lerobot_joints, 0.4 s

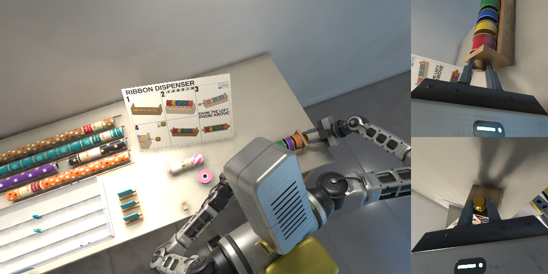R joints 72 121 -95 121 -48 45 67, 279 -405 62, 45 50 -74, -89 17 -42, 29. L joints 25 25 -68 125 8 -38 134, 336 -116 59, 46 -85 -28, -40 8 -91, 28. Torso joints 336. Base. Camera 33 197 1145, 40 -21 -90, -53 -85 -4
{"right_j1.pos": 71.7, "right_j2.pos": 120.8, "right_j3.pos": -95.5, "right_j4.pos": 120.6, "right_j5.pos": -48.4, "right_j6.pos": 45.3, "right_j7.pos": 67.0, "right_grip.pos": 26, "left_j1.pos": 24.5, "left_j2.pos": 24.8, "left_j3.pos": -67.6, "left_j4.pos": 125.3, "left_j5.pos": 7.8, "left_j6.pos": -38.2, "left_j7.pos": 134.2, "left_grip.pos": 26, "t1.pos": 336.4, "forward.pos": 0.0, "left.pos": 0.0, "turn_left.pos": 0.0}

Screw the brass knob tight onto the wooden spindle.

{"right_j1.pos": 60.6, "right_j2.pos": 102.2, "right_j3.pos": -77.8, "right_j4.pos": 103.5, "right_j5.pos": -50.3, "right_j6.pos": 77.0, "right_j7.pos": 96.3, "right_grip.pos": 1, "left_j1.pos": 24.4, "left_j2.pos": 24.9, "left_j3.pos": -67.4, "left_j4.pos": 125.3, "left_j5.pos": 7.5, "left_j6.pos": -38.0, "left_j7.pos": 134.3, "left_grip.pos": 17, "t1.pos": 336.7, "forward.pos": 0.0, "left.pos": 0.0, "turn_left.pos": 0.0}
